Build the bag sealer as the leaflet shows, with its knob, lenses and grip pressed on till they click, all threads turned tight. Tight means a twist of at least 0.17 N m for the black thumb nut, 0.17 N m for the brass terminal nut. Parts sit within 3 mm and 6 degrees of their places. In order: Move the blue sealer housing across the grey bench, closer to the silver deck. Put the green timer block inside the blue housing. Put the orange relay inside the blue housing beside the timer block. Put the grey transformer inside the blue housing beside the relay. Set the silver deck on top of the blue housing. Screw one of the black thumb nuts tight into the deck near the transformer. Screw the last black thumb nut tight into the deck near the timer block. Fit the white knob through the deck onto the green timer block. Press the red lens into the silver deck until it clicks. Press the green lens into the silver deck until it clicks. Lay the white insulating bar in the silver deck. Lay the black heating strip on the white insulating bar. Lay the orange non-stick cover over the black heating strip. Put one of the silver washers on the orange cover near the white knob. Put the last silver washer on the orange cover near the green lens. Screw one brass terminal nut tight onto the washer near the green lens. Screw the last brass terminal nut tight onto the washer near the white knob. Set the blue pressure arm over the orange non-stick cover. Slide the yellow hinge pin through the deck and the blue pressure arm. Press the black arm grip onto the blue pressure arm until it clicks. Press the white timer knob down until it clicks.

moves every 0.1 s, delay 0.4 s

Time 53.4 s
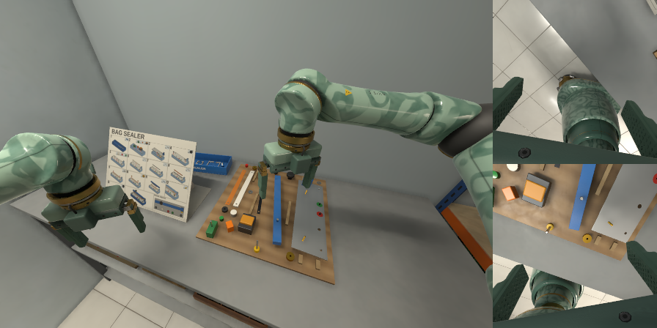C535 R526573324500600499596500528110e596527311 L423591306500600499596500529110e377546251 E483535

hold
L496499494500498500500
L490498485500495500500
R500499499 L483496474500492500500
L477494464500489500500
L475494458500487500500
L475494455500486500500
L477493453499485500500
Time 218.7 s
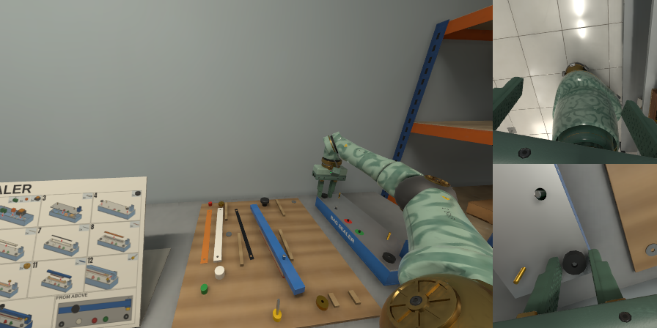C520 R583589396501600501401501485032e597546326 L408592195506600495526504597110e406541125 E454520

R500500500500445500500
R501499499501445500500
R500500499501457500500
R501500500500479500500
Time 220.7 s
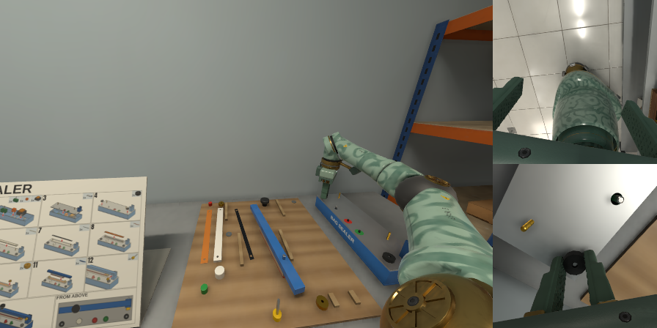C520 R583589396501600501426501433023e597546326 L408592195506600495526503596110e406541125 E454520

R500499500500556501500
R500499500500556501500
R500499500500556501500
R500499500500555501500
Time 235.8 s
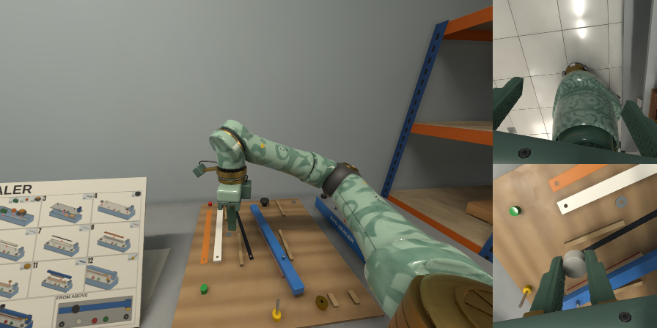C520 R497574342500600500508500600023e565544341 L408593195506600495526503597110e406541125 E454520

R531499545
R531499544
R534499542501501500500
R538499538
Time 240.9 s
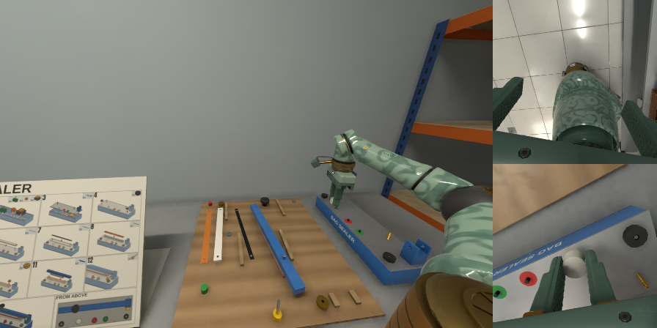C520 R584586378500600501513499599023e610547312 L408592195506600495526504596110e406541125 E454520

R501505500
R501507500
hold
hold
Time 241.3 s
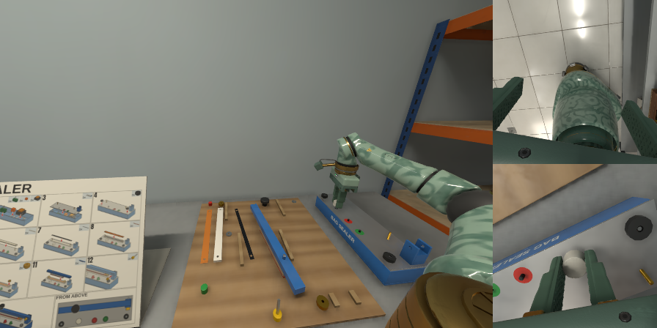C520 R586588377500600501513499599023e611547311 L408592195506600495526503597110e406541125 E454520

hold
hold
R500503500
R500505500
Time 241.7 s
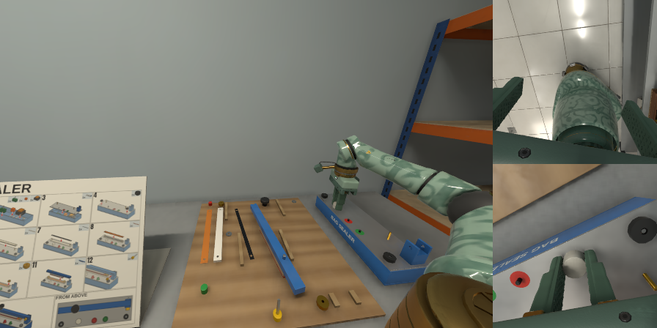C520 R586590377500600501513499599023e611547311 L408592195506600495526504596110e406541125 E454520

R500506500
R500508500
hold
R501508500
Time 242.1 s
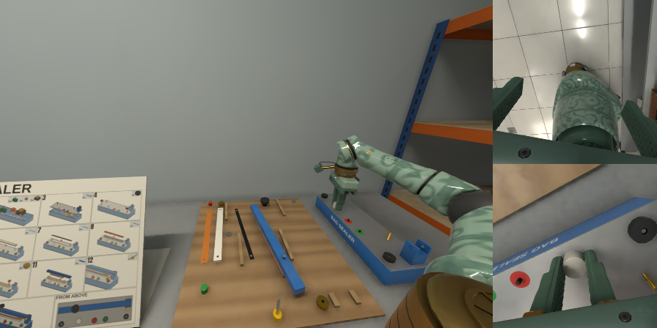C520 R586590377500600501513499599023e611548311 L408592195506600495526503597110e406541125 E454520

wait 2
R501503500
R501499500499500500510
R500499500499500500509
R500496499
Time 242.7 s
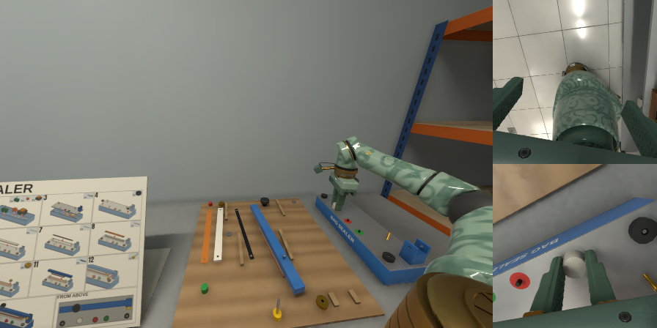C520 R586590378500600501513499599023e611548311 L408592195506600495526503597110e406541126 E454520

R500489499
R500480500
R500470500
R500465499
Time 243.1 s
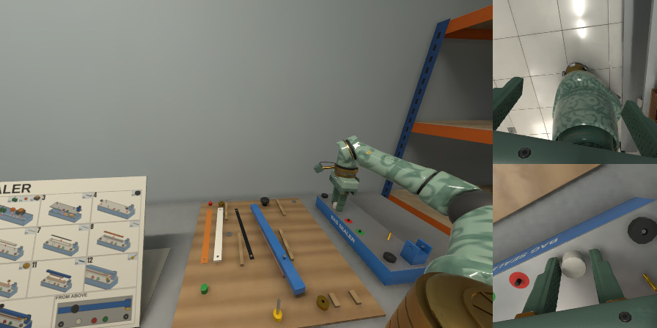C520 R586590377500600500513500599032e611547311 L408592195506600495526504596110e406541125 E454520

R500471499
R500480499
R500490500
hold
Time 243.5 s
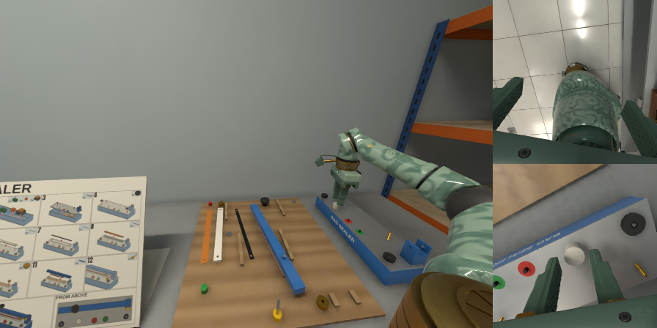C520 R586580377500600500513500599032e609544313 L408592195506600495526504597110e406541125 E454520

hold
hold
B501501500
B504505500
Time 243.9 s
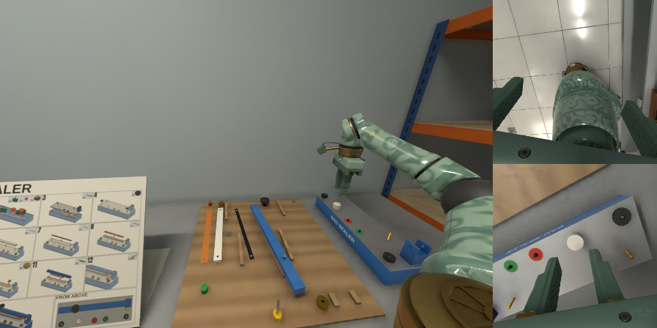C520 R586572377500600500513500599032e608543314 L408592195506600495526504596110e406541125 E454520

B509511500
B514516501
B519521501
B522525500
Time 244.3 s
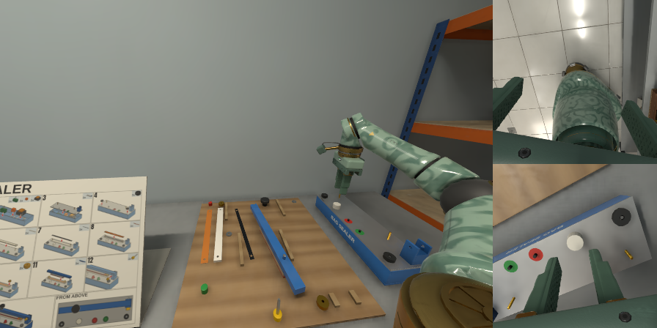C520 R585573377500600500513500599032e608543314 L408592195506600495526504597110e405541125 E454520

B525528500
B526530501
B527531501
B528531501
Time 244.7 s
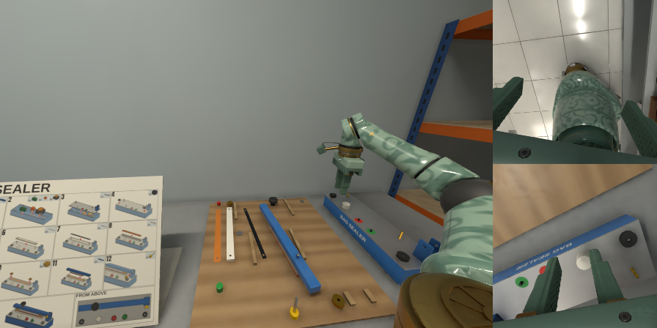C520 R586573377500600500513500599032e608543314 L408592195506600495526504596110e406541125 E454520

B527530501
B525529501
B523526500
B520522500
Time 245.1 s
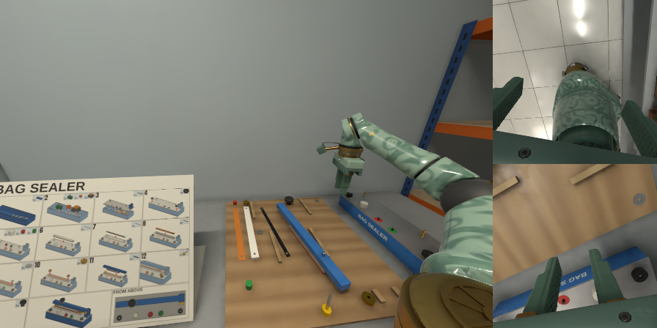C520 R586573377500600500513500599032e608543314 L408592195506600495526503597110e406541125 E454520

B515517501
B511513501
B506507500
hold
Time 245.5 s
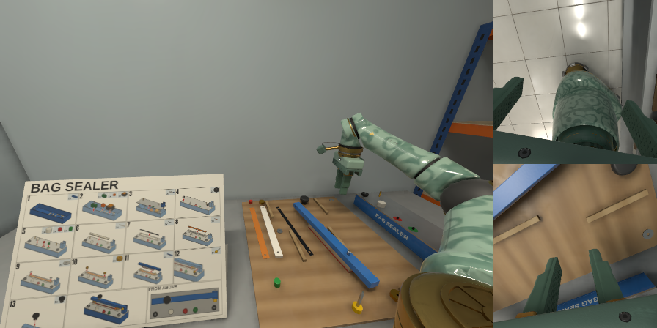C520 R586572377501600500513500599032e609543314 L408592195506600495526503596110e406541125 E454520

hold
hold
hold
R491500492500504500500
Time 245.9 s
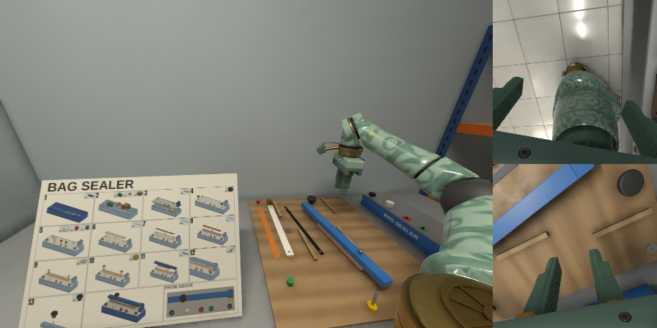C520 R586572377501600500513500599032e609543314 L408592195506600495526503596110e406541125 E454520

R483500483500509500500e506498492
R474500474500513500500e508495489
R466500468500516500500e507496490
R461500465499518500500
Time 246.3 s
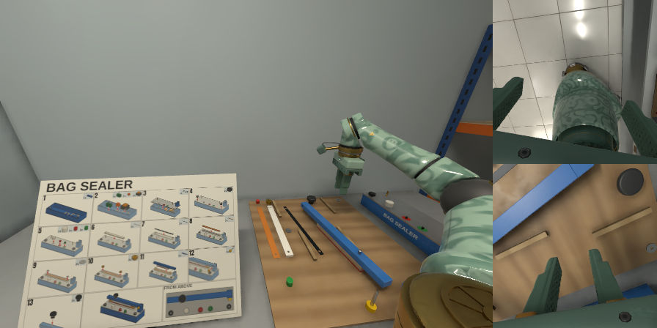C520 R584573376500600500515500599032e609543313 L408592195506600495526504596110e406541125 E454520

R459500465499519501500
R455501473499519501500
R452501486499519501500
R452501508499517501500
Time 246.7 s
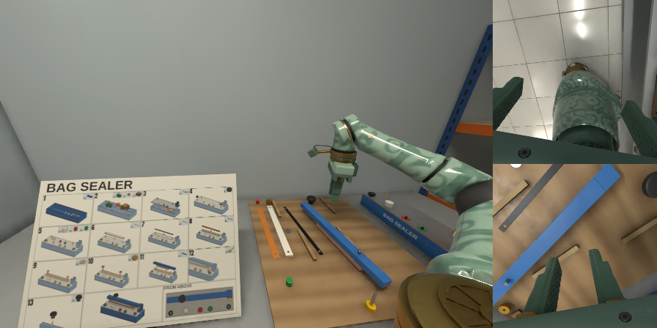C520 R570573364501600501537499593032e611542310 L408592195506600495526504596110e406541125 E454520

R456500526499515501500
R461500538499513501500
R465500543500513500500
R466501545500513500500e455500529
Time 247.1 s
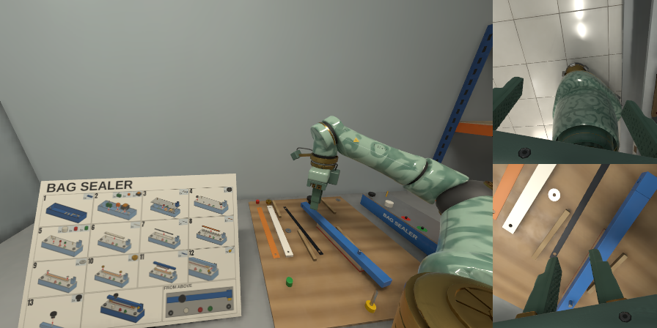C520 R550574359501600501561499579032e604544319 L408592195506600495526504596110e406541125 E454520

R467501546501513501497e454494525
R468499546501513500497e453488520
R468500546501513500500e447486518
R468503546501512500500e442486514
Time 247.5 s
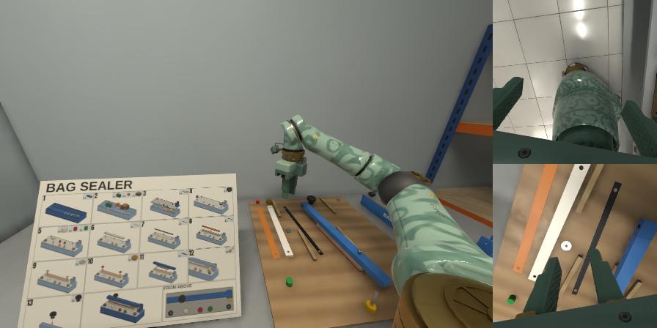C520 R535574376501600499576500565032e585545334 L408592195506600495526504596110e406541125 E454520

R470510542502511500500e441490510
R480526530502507500500
R490539516
R498537507
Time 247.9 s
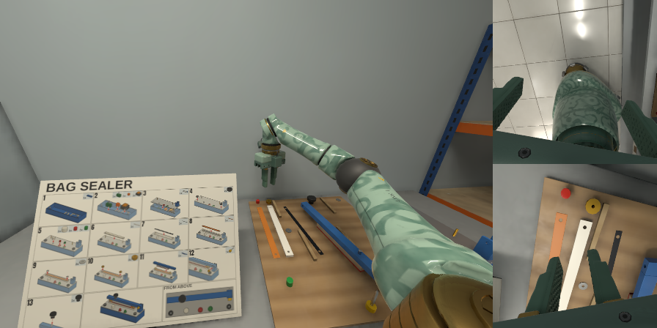C520 R521575396500600498587501550029e562540342 L408592195506600495526504597110e406541125 E454520

R500526502
R501513500
R501504500
hold
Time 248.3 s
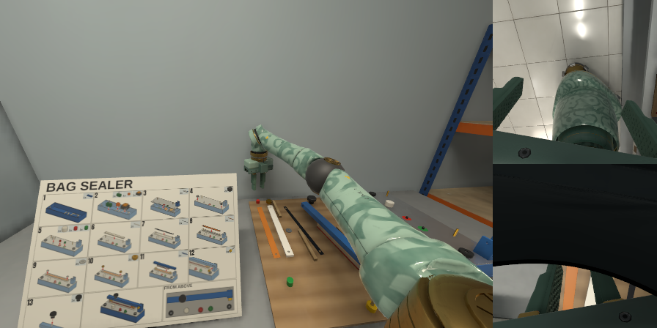C520 R515589405501600499590500544029e551544343 L408592195506600495526504596110e406540125 E454520

hold
R501508500
R501516500
R501520501
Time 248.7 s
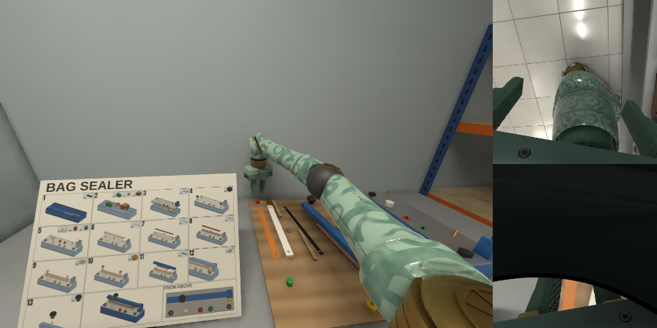C520 R515592405500600500590500544029e552546344 L408592195506600495526504597110e406541125 E454520

R501519501
R501515500
R501511500
hold
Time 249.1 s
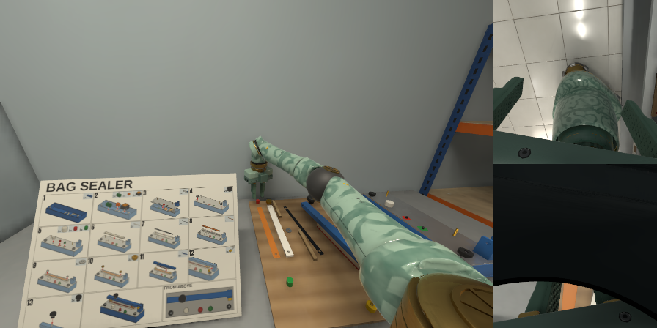C520 R515598405500600500590500544029e552549344 L408592195506600495526504596110e406541125 E454520

R500501500
hold
R500499499500500500471
hold
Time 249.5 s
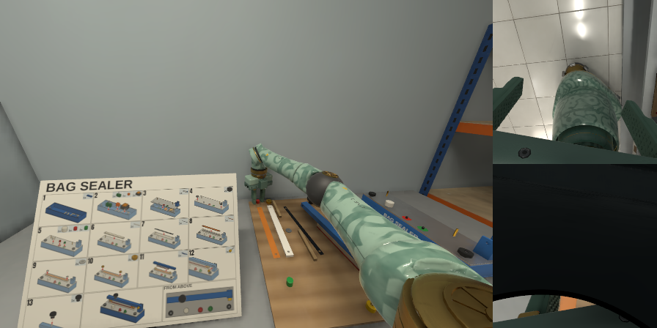C520 R516603405500600500590500544029e552552343 L408592195506600495526504597110e406541125 E454520

hold
hold
R501496500
R501490500
R500481500
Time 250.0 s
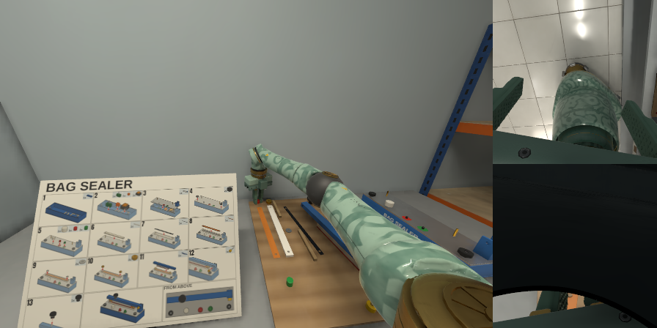C520 R516603405500600500590500544015e552552343 L408592195506600495526504597110e406541125 E454520

R500471499
R500464499
R501461499
R500461499
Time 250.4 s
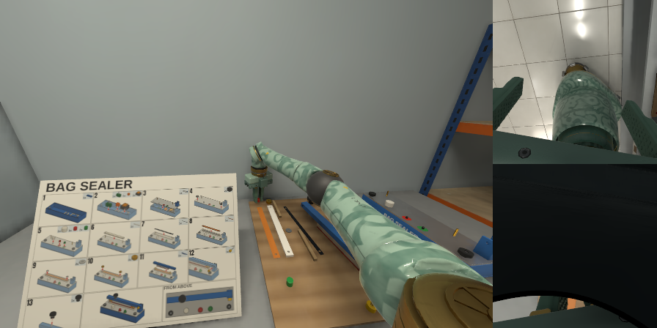C520 R516599405500600500590500544015e552549344 L408592195506600495526504596110e406541125 E454520

R500461500
R500467500
R500475499
R500485499
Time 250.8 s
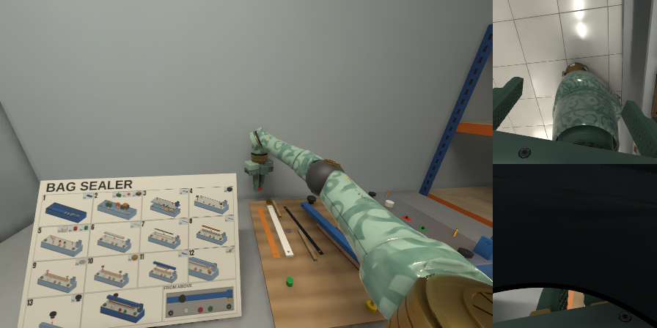C520 R516583405500600500590500544015e550541343 L408592195506600495526504597110e406541125 E454520

R501494500
hold
hold
hold
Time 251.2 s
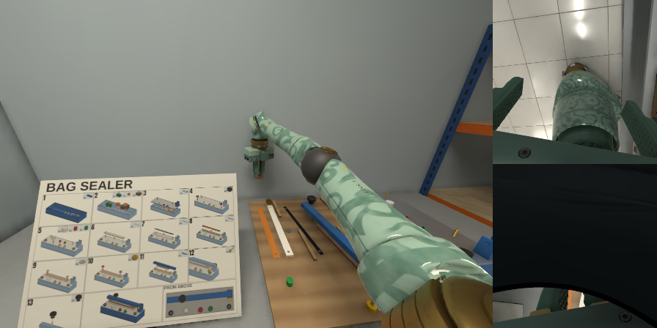C520 R515572405500600500590500544015e546534343 L408592195506600495526504596110e406541125 E454520

B499498499
B496494498
B491488496
B486481493
B482475491
